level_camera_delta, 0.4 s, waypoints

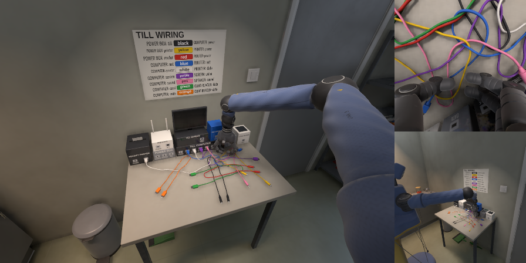R 181 684 812, 2 100 4, -91 0 42, 18, tips 0 -21 158, 15 19 160, -15 20 160. Base. Head -17 32. Camera 1500, 0 54 84, 100 0 0

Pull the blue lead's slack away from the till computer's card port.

R501508502500499500499t500500499i500500500m500500500 B500500500
